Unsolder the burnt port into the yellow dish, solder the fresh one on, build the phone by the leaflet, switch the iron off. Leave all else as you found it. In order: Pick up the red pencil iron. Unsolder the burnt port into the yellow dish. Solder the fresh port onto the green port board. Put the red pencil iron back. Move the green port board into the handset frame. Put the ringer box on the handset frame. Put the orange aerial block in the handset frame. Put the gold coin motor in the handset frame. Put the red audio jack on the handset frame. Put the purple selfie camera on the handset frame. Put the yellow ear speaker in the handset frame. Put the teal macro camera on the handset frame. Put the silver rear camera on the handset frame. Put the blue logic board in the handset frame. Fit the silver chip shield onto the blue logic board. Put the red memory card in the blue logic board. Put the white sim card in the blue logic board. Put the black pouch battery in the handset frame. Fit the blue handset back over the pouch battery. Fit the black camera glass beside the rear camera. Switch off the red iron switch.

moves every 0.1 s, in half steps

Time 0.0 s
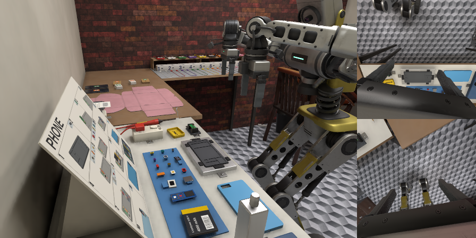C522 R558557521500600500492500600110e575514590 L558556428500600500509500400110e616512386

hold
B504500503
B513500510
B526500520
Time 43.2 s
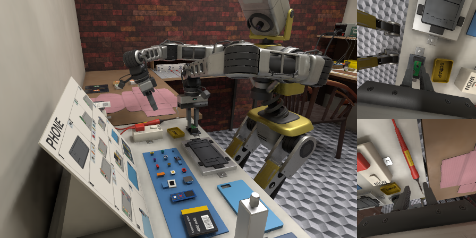C522 R475581479533594510470500595033e488530538 L515595461503599490405500469016e541521403

L500494500
L500488500e503486500
L501484496500502500500
L503484487500508500500
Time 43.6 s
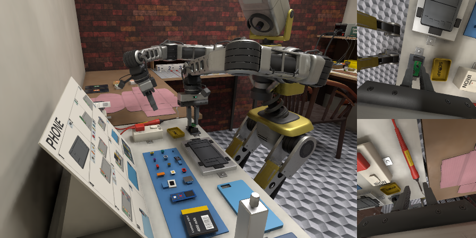C522 R475581479533594510470500595033e488530538 L515592461503599490405500470016e541519403

L506488465503524500500
L510496442503540500500
L513500427504552498500
L515502418503558497500
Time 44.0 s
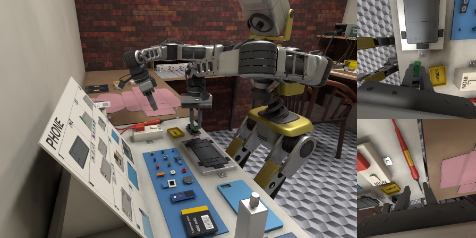C522 R475581479533594510470500595033e488530538 L517591448500600492400500501016e548519392

L515502415503560497500e556500432
L516502416503560497500e559498437
L516502416503560497500
L516502416503560497500
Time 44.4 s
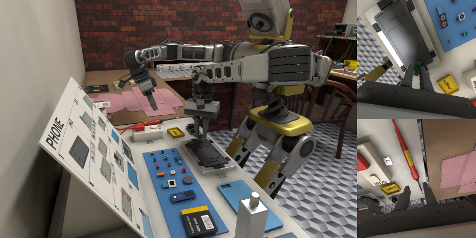C522 R475581479533594510470500595033e488530538 L521592430499600494410502544016e561520378

L516502416503562497500
L516500416501562496500
L517502415501560496500
L516502416501560496500e563502470
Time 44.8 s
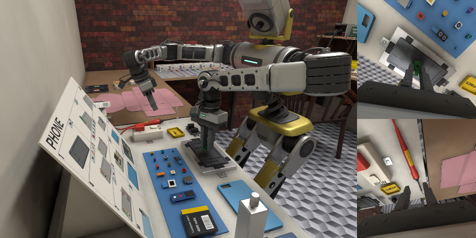C522 R475581479533594510470500595033e488530538 L524592414500600496434503575016e575522368

L514502422500556494500
L512500431498550496500
L510500451500536497500
L508500470498522499500
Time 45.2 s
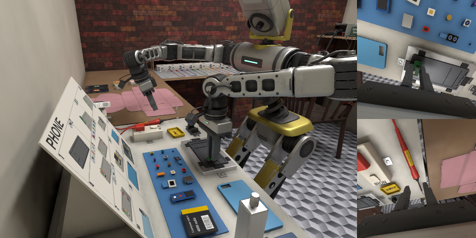C522 R475581479533594510470500595033e488530538 L527592399501600496466504594016e586523363

L503500487498512499500
L501500496500504500500
hold
hold
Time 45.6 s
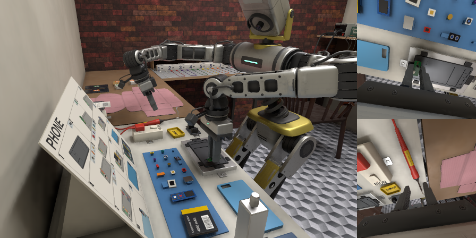C522 R475581479533594510470500595033e488530538 L527592397501600496469505595016e587523363

hold
hold
hold
L499508502
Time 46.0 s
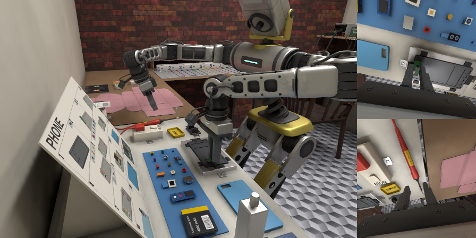C522 R475581479533594510470500595033e488530538 L527592397501600496469504595016e587523363

L499514502503500500500
L498514499
L500510497
L500508500
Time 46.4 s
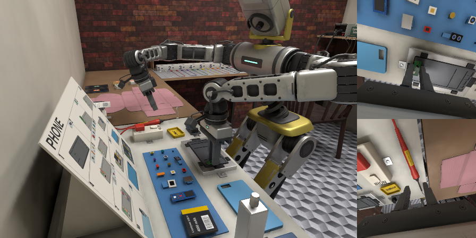C522 R475581479533594510469500595033e488530538 L527595397501600497469503595016e587524363

L500506500
L499504502
L497502500
L496502502
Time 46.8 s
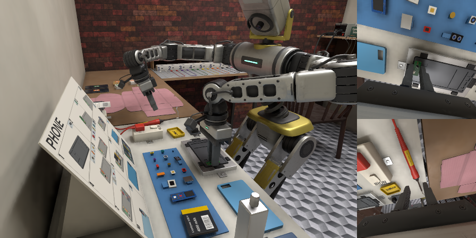C522 R475581479533594510469500595033e488530538 L527596398501600497469503595017e586525363

L495500503
hold
L499500502
hold
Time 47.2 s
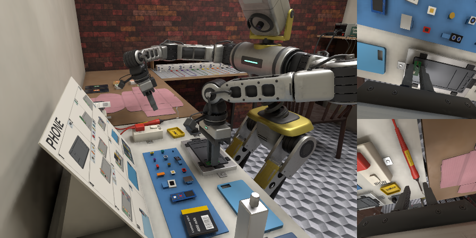C522 R475581479533594510469500595033e488530538 L526596398501600497469504595016e586525363

L500500500500500500510
L499500502500500500505
hold
hold
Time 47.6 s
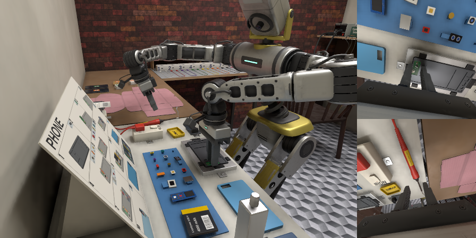C522 R475581479533594510470500595033e488530538 L526596398502600497469504595021e585525363

hold
hold
L501496498
L500490497
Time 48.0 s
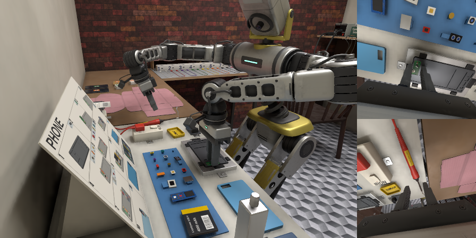C522 R475581479533594510470500595033e488530538 L526595398502600497469504595021e586525363

L492486494
L480486486500502500515
L458492472500506503500
L435496455502506504500e474498509
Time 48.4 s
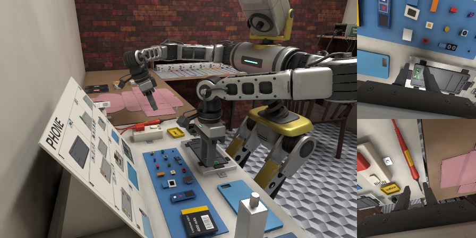C522 R475581479533594510470500595033e488530538 L520593393500600497471503596036e584524364

L420500445502508504500e461500514
L414500440502510504500e456506518
L417500443502510504500e453508521
L428498449500508506500e456510520
